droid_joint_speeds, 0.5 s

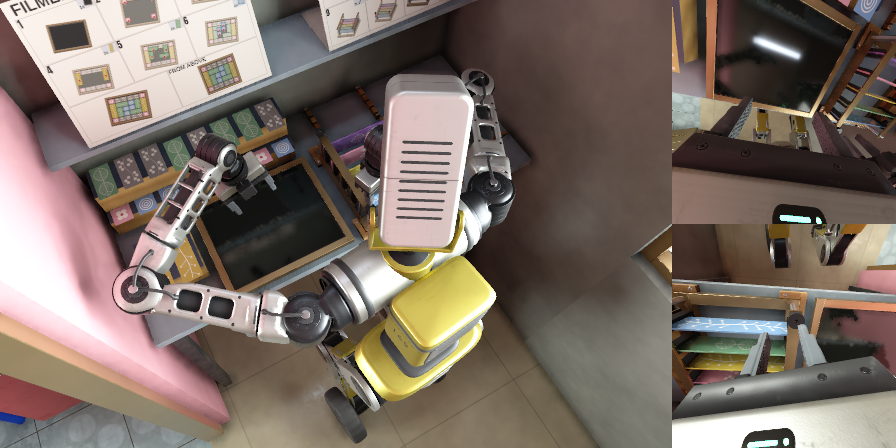R joints 85 40 -77 139 -85 99 88, 268 -113 972, 1 0 -100, -18 98 0, 39. L joints 98 50 -80 112 108 -93 65, 388 150 1048, -2 -21 -98, 0 -98 21, 85. Torso joints 395. Base. Camera -210 320 2049, 38 -25 -89, -57 -82 -1

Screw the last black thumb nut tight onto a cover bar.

[-0.16, 1.02, 0.25, 0.05, 0.08, -0.03, -1.97, 0.64, 0.00, 0.00, 0.00, 0.00, 0.01, -0.01, 0.00, 0.22, -0.003, 0.000, 0.000, 0.000]
